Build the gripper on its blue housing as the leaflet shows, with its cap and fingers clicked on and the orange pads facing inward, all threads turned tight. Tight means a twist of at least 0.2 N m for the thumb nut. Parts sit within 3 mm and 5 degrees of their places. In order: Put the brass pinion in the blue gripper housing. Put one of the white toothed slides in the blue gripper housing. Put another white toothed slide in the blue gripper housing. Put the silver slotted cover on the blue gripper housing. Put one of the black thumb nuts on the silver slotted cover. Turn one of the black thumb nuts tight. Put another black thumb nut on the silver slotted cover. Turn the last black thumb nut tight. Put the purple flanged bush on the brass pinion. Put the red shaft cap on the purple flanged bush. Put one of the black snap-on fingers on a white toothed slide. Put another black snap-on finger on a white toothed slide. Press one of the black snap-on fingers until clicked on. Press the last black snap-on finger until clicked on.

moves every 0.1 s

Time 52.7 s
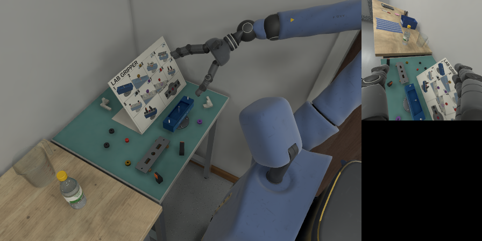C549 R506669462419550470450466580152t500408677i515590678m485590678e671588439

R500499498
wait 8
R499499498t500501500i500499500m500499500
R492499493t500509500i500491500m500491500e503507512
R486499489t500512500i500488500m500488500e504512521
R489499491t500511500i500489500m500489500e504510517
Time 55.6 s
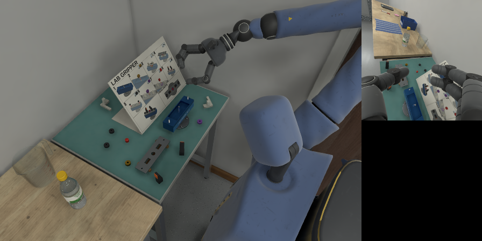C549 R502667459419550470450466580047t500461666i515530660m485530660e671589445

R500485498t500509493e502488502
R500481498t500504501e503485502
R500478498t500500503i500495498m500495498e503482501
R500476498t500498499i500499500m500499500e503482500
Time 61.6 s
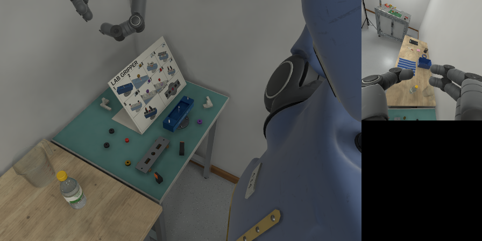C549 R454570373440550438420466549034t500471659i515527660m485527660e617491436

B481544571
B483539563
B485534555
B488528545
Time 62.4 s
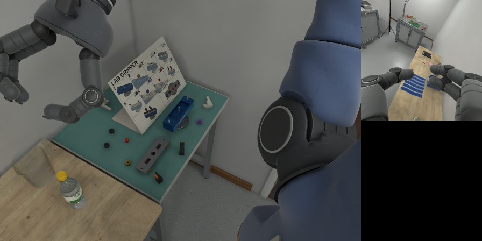C549 R446570323456550425411466530034t500471659i515527660m485527660e586492420

hold
hold
hold
hold
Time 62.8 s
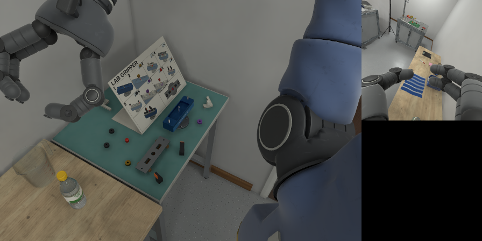C549 R446570323456550425411466530034t500471659i515527660m485527660e586491419

hold
hold
hold
hold
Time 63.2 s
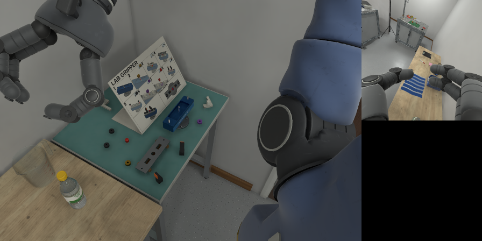C549 R446570323456550425411466530034t500471659i515527660m485527660e586491420

R501499499
R500499501500501500500
R497499506499503499500
R495499511498505499500
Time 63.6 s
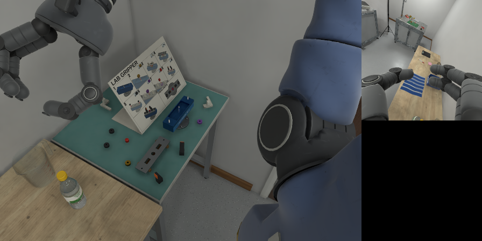C549 R445570325454549426411467533034t500471659i515527660m485527660e587492420

R493500516497507499500e507514514
R492502521496508498500e508518517
R490503526495510498500e508519518
R488504530495511498500e509519517
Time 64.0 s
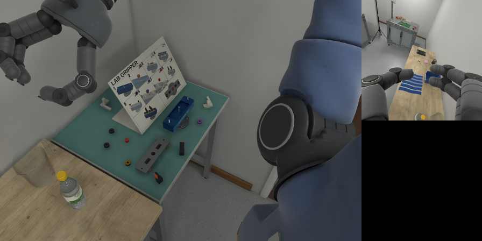C549 R440571336446546429416472546034t500471659i515527660m485527660e589498426

R487506533494512497500e509521518
R487509536493514496500e510524520
R486512540493515495500e510527521
R486516543493516495500e509529522
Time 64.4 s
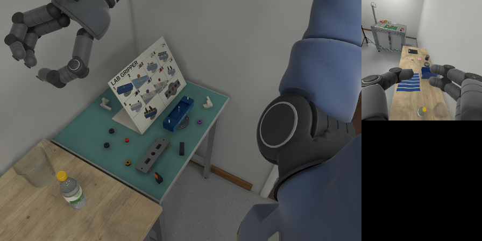C549 R433576353436542436425484564034t500471659i515527660m485527660e592507434

R486521545492517494500e508532523
R488525546491517493500e507533523
R488531547490517492500e506535523
R489535547491518492500e504536522
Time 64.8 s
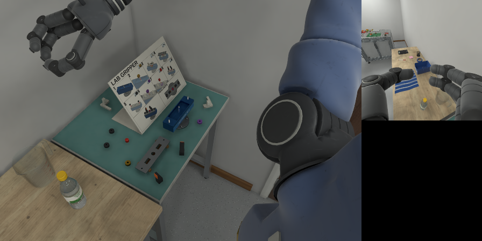C549 R428586372427541445439499580034t500471659i515527660m485527660e594522445

R490541546491518491500e503538523
R492546543490518490500e500539522
R493552541490518489500e498540521
R495557539491518488500e496541520
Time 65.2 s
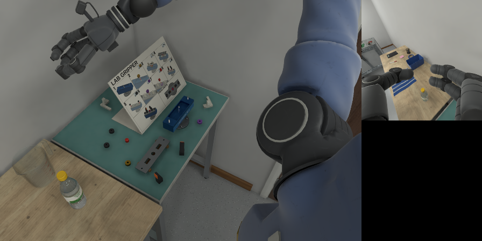C549 R423609394420545459466522591034t500471659i515527660m485527660e594539454

R497560534492517488500e493540519
R500565530492516487500e491542519
R502567525493515486500e488540517
R503568520494515486500e485539516
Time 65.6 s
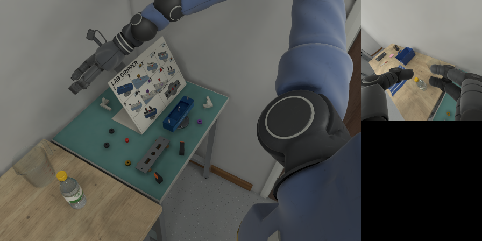C549 R422634406421554469489537592034t500471659i515527660m485527660e590557463

R505568515495514486500e482537514
R507570511496513485500e481537514
R509568507497512485500e478537512
R510567503498511485500e475535511
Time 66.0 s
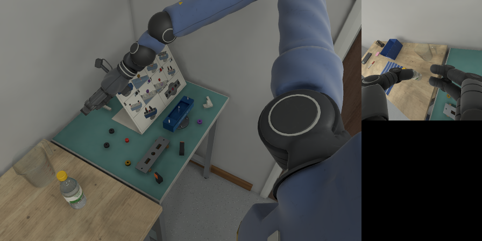C549 R425668412430569479517544588034t500471659i515527660m485527660e582573468

R512565500499510485500e472533509
R513561497501509486500e473530508
R514557496502508486500e473529507
R515553495502507487500e471526505
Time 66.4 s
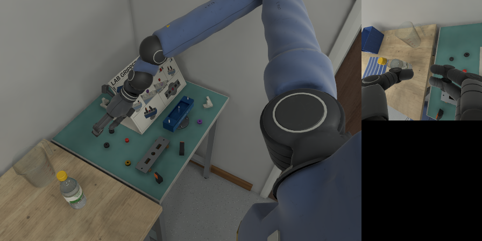C549 R430695412443581487536539585034t500471659i515527660m485527660e571586472

R516549495503506487500e469523504
R516545496505505488500e470521503
R515538497505504489500e471517503
R515535497506504490500e472516502
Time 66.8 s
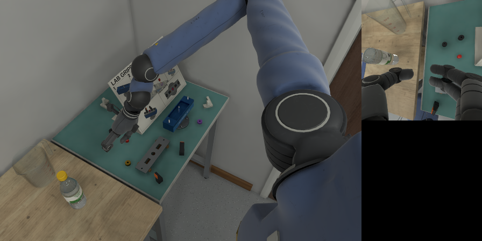C549 R437715411457590495547527584034t500471659i515527660m485527660e558595473

R514531498506503491500e473513500
R513527499506502492500e474510499
R512523500506501493500e476508499
R511520501507501493500e476508497
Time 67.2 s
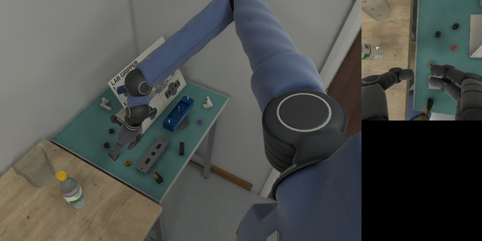C549 R442727412467594504551514585034t500471659i515527660m485527660e547600473

R510516502507501494500
R508512503506501495500
R508511503506501496500
R507508502505500496500
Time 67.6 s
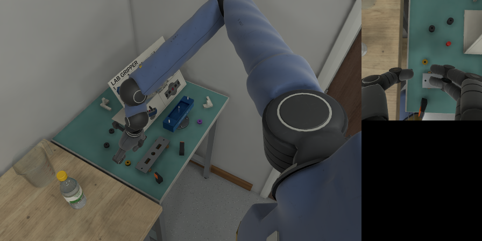C549 R445733413473595512553505585034t500471659i515527660m485527660e539602472

R505506502504500497500
R505504502504500498500
R504503501503500498500e490500499
R503501501502500499500e492497499
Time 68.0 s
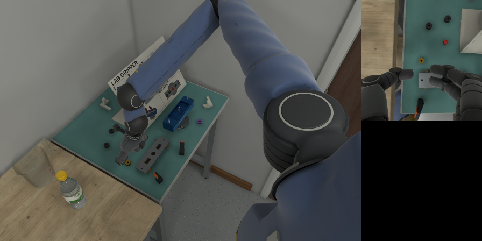C549 R447736415476596517553498585034t500471659i515527660m485527660e534603471

Re496498499
R502499500501500500500
hold
hold
hold
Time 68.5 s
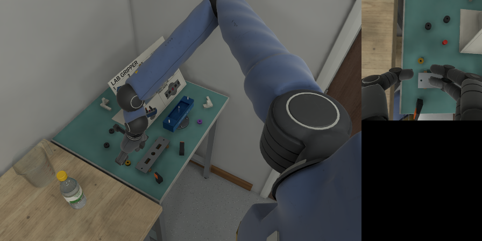C549 R447736415476596518553497585034t500471659i515527660m485527660e533603471

R497497500500500499500
R494499501499500498500
R491515503497500496500
R490532504496500494500
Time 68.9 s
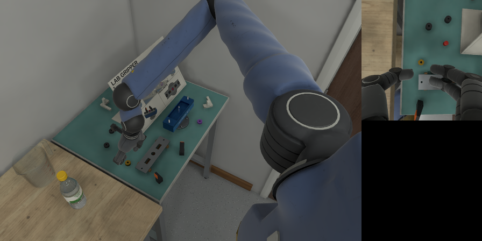C549 R445737416478596516553497585034t500471659i515527660m485527660e530603470

R493533503496500495500
R496524501497500497500
R500512500
R502504498499500499500
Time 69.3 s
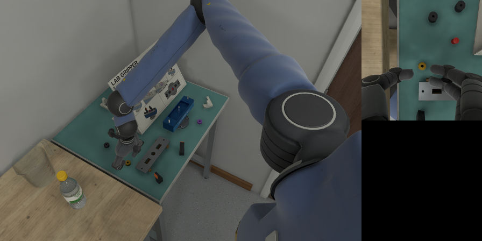C549 R442750417485598512553498585034t500471659i515527660m485527660e522605469

R502500499
R501499499
hold
hold
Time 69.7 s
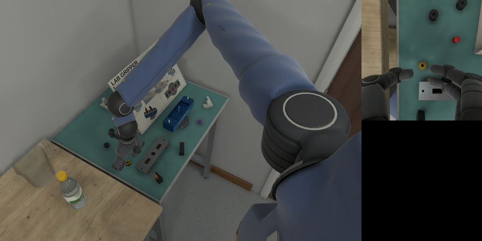C549 R443751417486598511553498585034t500471659i515527660m485527660e522605469

R498509502496500495500
R495519504493500491500
R494523503493500491500
R495522502494500493500
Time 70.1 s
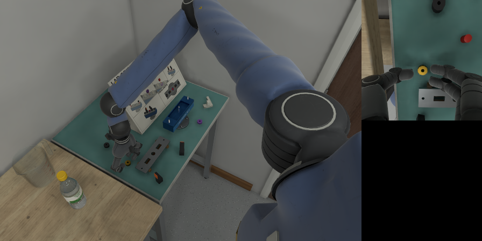C549 R441759418497600502552499585034t500471659i515527660m485527660e515607467

R499517501497500496500
R501511500
R502505499500500500500
hold
